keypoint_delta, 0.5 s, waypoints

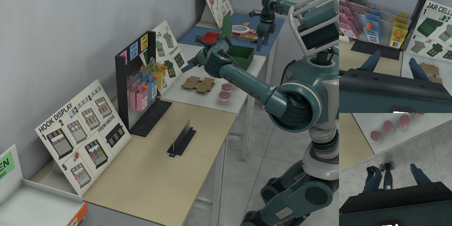R 446 750 1868, -5 100 3, 52 0 85, 79. L 88 808 1758, -73 63 28, 36 0 93, 80. Base. Camera 1056, 0 52 86, 100 -1 0

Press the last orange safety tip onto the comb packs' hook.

R500500500 L501499499502501500502501500 B500500500
